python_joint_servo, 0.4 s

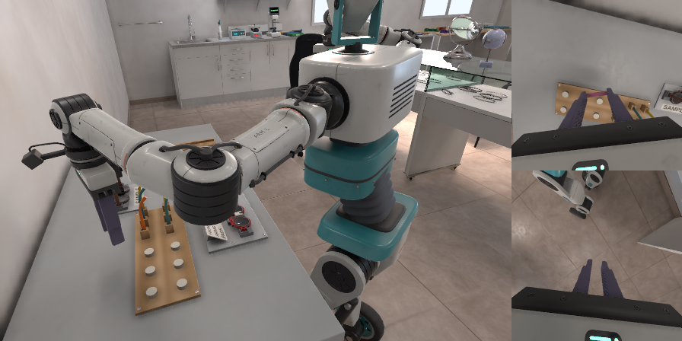R joints 132 82 -105 121 -70 109 -64, 319 -369 218, -1 0 -100, 96 29 -1, 22. L joints 100 101 -91 99 -91 99 -102, 307 580 115, 0 1 -100, 98 -18 0, 48. Torso joints 368. Base. Camera -265 767 534, 57 -66 -48, -77 -64 -3
right.servo_j([2.306, 1.425, -1.836, 2.121, -1.220, 1.911, -1.118])
right.gripper.move(0.022)
left.servo_j([1.746, 1.761, -1.582, 1.733, -1.588, 1.735, -1.780])
left.gripper.move(0.048)
torso.move(0.368)
base.move(0.000, 0.000, 0.000)

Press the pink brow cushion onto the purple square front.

left.servo_j([1.751, 1.595, -1.489, 1.858, -1.498, 1.821, -1.567])
left.gripper.move(0.038)
